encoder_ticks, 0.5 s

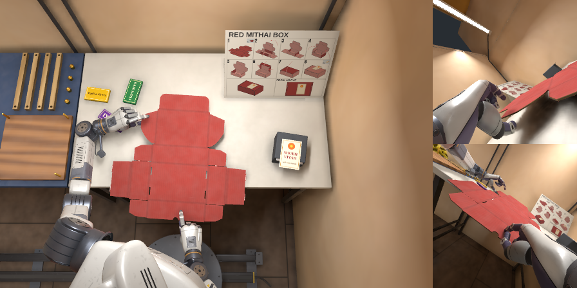R joints -23 27 -57 115 -55 -32 65, 238 28 763, 30 29 -91, 80 45 41, 0, tips 33 78 94, 29 109 121, 5 40 64, -10 37 58, -22 38 54. L joints 8 25 20 60 121 -79 -111, 537 359 865, 64 -59 -49, -26 43 -86, 33, tips 15 -14 124, 15 -80 125, 6 -44 75, -10 -40 66, -22 -39 60. Torso joints 760. Base. Camera 201 -120 2188, 27 12 -96, 43 -90 0
1791,2357,1395,3352,1418,1685,2790,0,33,78,94,29,109,121,5,40,64,-10,37,58,-22,38,54,2139,2327,2276,2727,3420,1146,780,33,15,-14,124,15,-80,125,6,-44,75,-10,-40,66,-22,-39,60,760,0,0,2048

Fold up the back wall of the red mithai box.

1791,2357,1394,3351,1419,1685,2789,0,33,78,95,28,108,122,5,40,64,-10,37,58,-22,37,54,2127,2310,2261,2785,3414,1188,804,33,16,-13,124,15,-80,125,6,-44,75,-10,-40,66,-21,-39,59,761,0,0,2048
